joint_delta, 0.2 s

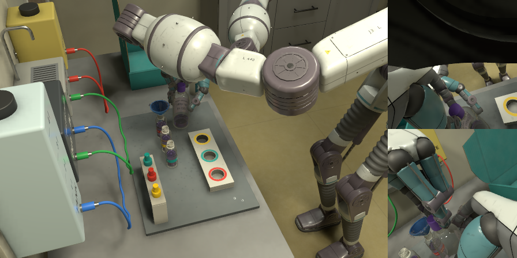R joints 44 49 -63 122 -18 -66 147, 650 -124 100, 63 55 -55, 67 -74 2, 46, tips 21 23 153, 30 89 155, 5 89 155. L joints 88 7 -76 66 103 -103 -104, 656 -126 170, 1 -1 -100, 96 26 0, 5, tips 23 -42 152, 26 -80 155, 9 -56 79. Torso joints 517. Base. Camera 890 853 901, -20 -71 -67, -96 29 -2

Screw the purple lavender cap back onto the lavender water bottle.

R500500500500501500500485t503533492i500481495m500490498 L498503502502500505508495t501501500i498500500m500500499 B500500500
